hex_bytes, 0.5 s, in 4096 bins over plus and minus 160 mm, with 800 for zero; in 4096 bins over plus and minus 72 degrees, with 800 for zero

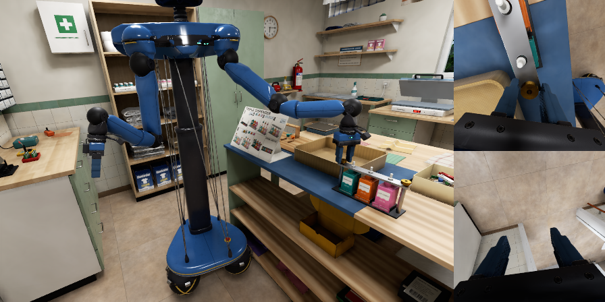R -546 374 794, -14 95 -29, 53 -18 -83, 69. L 486 412 884, 0 100 0, -99 0 -10, 36. Base. Camera 555, -2 36 93, 100 5 0

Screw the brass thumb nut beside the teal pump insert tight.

80080080080080080044D7FA7FB80B7FA7FE54CC85800800800
